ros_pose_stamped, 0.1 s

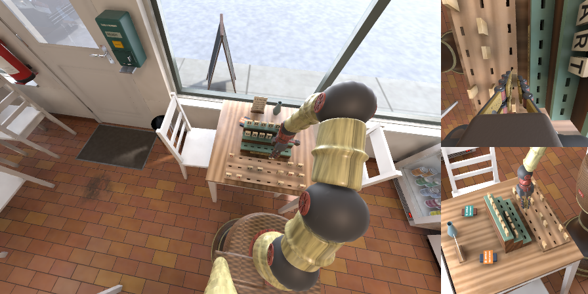R 568 -40 855, -1 0 -100, 100 0 -1, 11. Base. Camera 44 203 1757, 50 9 -86, 18 -98 0
pose: {position: {x: 0.5676, y: -0.0396, z: 0.8553}, orientation: {x: -0.706, y: -0.708, z: 0.001, w: 0.003}}
gripper: {position: 0.0109}
base: {forward: 0.0000, left: 0.0000, turn_left: 0.000}

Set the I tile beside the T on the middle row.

pose: {position: {x: 0.6017, y: -0.0424, z: 0.8829}, orientation: {x: -0.706, y: -0.708, z: 0.002, w: 0.005}}
gripper: {position: 0.0001}
base: {forward: -0.0001, left: 0.0000, turn_left: 0.000}
